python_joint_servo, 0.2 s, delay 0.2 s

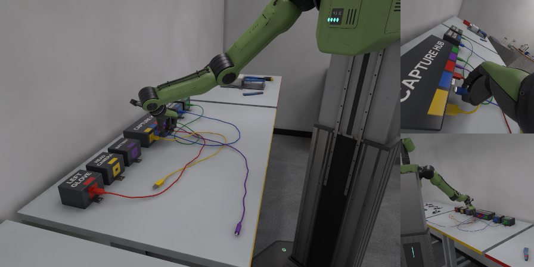R joints 23 33 48 -105 139, 352 -543 42, -4 -11 -99, -94 -34 8, 9, tips 14 35 124, 25 59 126, 6 59 125, -10 43 55. Torso joints 872. Base. Camera 888 384 517, -56 -72 -41, -79 61 -1
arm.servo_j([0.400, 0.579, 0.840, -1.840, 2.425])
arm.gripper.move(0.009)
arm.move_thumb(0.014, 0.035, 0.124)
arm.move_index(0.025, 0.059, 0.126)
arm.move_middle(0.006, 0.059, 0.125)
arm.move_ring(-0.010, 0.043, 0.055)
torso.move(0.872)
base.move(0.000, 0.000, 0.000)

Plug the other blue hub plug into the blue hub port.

arm.servo_j([0.423, 0.584, 0.800, -1.809, 2.416])
arm.gripper.move(0.000)
arm.move_thumb(0.017, 0.056, 0.116)
arm.move_index(0.022, 0.047, 0.121)
arm.move_middle(0.005, 0.051, 0.121)
arm.move_ring(-0.010, 0.042, 0.056)
